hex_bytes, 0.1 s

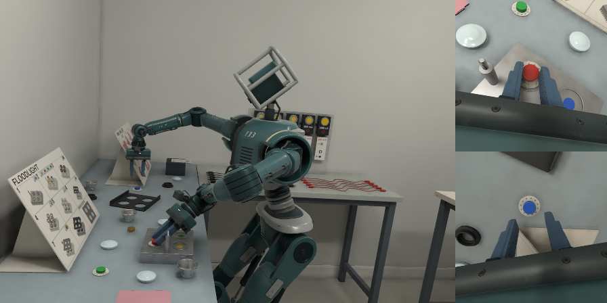R -391 491 1698, 0 100 -1, -92 -1 -38, 40. L -174 515 1072, -68 63 -39, -50 -1 86, 24. Base. Camera 574, 2 20 98, 100 -9 0

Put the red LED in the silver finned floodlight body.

800800800800800800A337ED800810800800800DE6800800800
